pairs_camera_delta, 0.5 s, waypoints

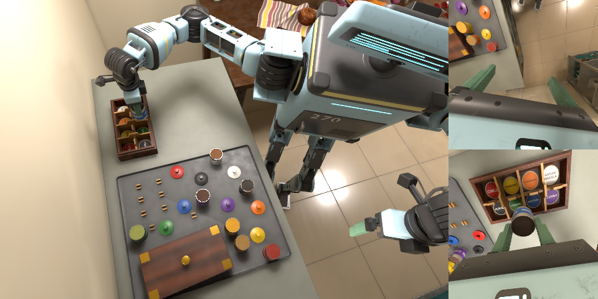R -306 -152 939, -7 45 89, -28 -87 41, 47. L 352 194 595, -8 45 89, 99 17 1, 110. Base. Camera 946, 8 -45 -89

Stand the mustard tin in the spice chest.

R: position x=-21 y=-25 z=+25 rotation rx=-0.2 ry=-0.4 rz=+0.4 grip=-10 | L: position x=+0 y=+0 z=-1 rotation rx=+0.0 ry=+0.3 rz=-0.1 | base forward=+0 left=+0 turn_left=+0.0
